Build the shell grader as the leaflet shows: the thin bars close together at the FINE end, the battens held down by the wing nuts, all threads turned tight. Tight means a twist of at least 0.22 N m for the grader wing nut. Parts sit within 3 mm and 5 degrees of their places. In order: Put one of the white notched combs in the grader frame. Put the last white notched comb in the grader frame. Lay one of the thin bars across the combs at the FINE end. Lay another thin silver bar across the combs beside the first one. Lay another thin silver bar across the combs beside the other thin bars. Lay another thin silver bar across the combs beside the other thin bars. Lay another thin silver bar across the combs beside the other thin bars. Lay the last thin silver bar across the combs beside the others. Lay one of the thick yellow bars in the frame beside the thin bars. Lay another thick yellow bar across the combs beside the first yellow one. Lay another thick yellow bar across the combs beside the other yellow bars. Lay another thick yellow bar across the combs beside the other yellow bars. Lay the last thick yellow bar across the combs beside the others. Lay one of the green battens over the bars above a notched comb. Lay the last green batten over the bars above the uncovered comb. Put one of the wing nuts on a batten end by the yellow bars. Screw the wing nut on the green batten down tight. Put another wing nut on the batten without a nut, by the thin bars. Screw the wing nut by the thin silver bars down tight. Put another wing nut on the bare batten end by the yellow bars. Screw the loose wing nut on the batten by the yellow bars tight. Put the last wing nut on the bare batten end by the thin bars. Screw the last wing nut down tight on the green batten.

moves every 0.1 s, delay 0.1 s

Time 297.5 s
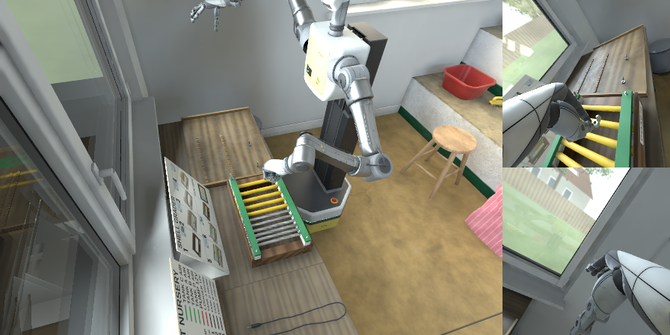C546 R443650641458590488410457490104t509490633i525612635m507613635r489613631e542604717 L524735452495600500588505452000t518454633i518442635m507452568r489453560e627716457

L517499473499481501500t503464479e516506509
L517498473500481501500t503464479e514505509
L517498473500481501500t503464479i509539474e512505508
L517498473499481500500t503464479
L517499473500481500500t503464479
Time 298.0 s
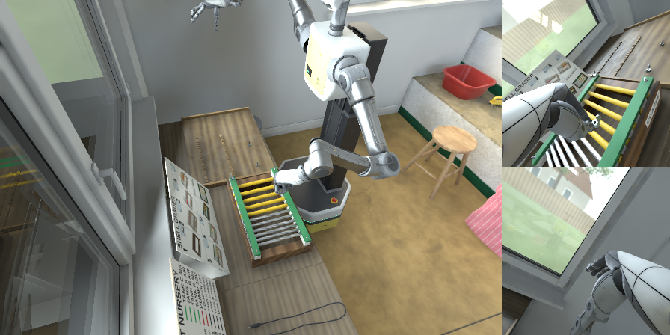C546 R443650641458590488410457490104t509490633i525612635m507613635r489613631e542604716 L532735437493600499599507485000t518454633i518442635m507452568r489453560e636719461

L517498473500481501500t503464479
L517499472499481501500t503464479
L517498472499481501500t503464479
L517498473500481501500t503464479
L517499473500480501500t503464479
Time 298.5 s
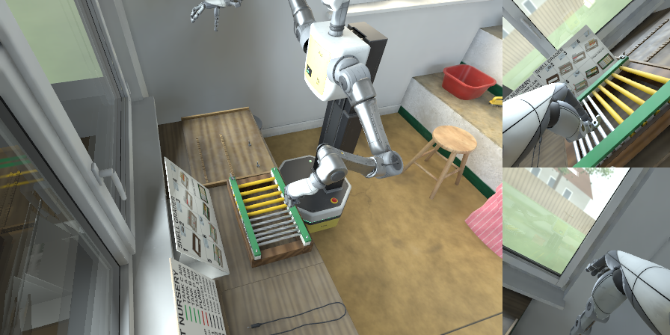C546 R443650641458590488410457490104t509490633i525612635m507613635r489613631e542604716 L539734423492600497598508517000t518454633i518442635m507452568r489453560e639721464

L517499473500480500500t503464479
L517498473499481500500t503464479e496506504
L516498473499481501500t502464479
L516499473500481501500t502464479
L516499473500481500500t502464480
